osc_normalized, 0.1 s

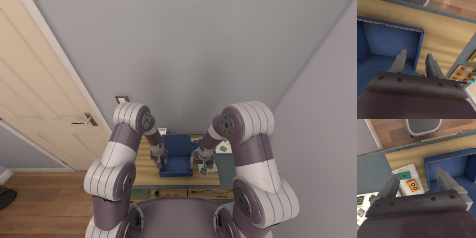R 326 -126 192, 0 0 -100, 0 100 0, 94. L 381 115 137, 2 0 -100, -1 100 0, 51. Base. Camera 24 0 863, 72 0 -70, 0 -100 0

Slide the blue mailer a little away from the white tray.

[0.000, 0.000, 0.000, 0.000, 0.000, 0.000, -1.00, -0.001, 0.003, -0.033, 0.000, 0.000, 0.000, -0.01, 0.000, 0.000, 0.000]
